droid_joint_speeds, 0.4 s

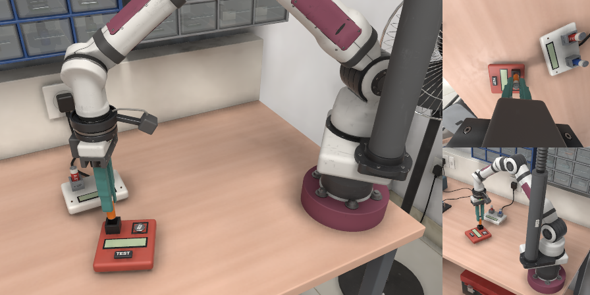R joints -31 42 87 -16 59 -1, 394 238 94, 0 0 -100, 28 -96 0, 13. Camera 49 711 567, 24 -80 -55, -95 -30 1

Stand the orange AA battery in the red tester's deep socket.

[-0.01, 0.05, 0.01, 0.02, -0.08, 0.03, 1.00]
